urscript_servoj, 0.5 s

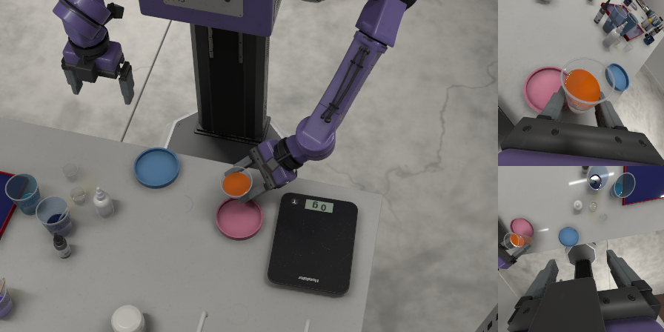R joints 152 -2 28 66 23 -107 60, 533 -80 300, 0 0 -100, 0 -100 0, 94. L joints 143 38 9 108 39 -34 102, 540 188 62, 33 -70 -64, -71 -62 32, 53. Torso joints 733. Camera 1302 386 1359, -53 -12 -84, -23 97 1
servoj([2.6499, -0.0324, 0.4872, 1.1510, 0.3954, -1.8633, 1.0490]) # right
rq_move(0) # right
servoj([2.4883, 0.6693, 0.1623, 1.8909, 0.6832, -0.5933, 1.7859]) # left
rq_move(111) # left
set_torso([0.733])

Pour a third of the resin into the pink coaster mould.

servoj([2.4569, 0.6240, 0.1460, 1.8130, 0.7521, -0.8173, 2.0355]) # left
rq_move(116) # left
